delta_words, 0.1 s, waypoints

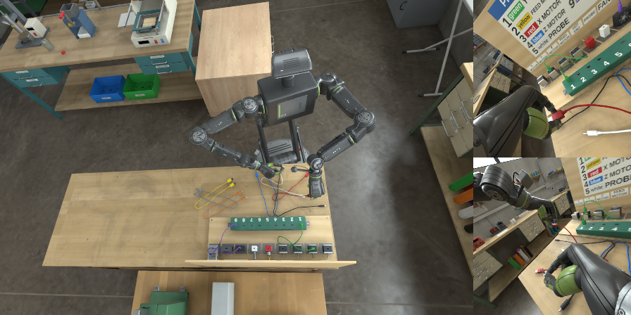R 58 1369 592, 80 48 37, 41 2 -91, 0, tips 16 37 124, 16 57 125, 7 45 63, -10 43 56, -22 42 51. L 205 1351 414, 3 100 0, -2 0 100, 2, tips 18 -35 124, 18 -60 126, 7 -45 63, -10 -43 56, -22 -42 51. Base. Camera 1492, -13 89 44, 99 15 0

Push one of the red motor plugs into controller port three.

R right 1 near 1 tipaway 0t502513496i502487495m500499500r500500500l501499501 L right 0 tipaway 0 close 2t505477490i502525489m500500500r500500500l500500500 B500500500
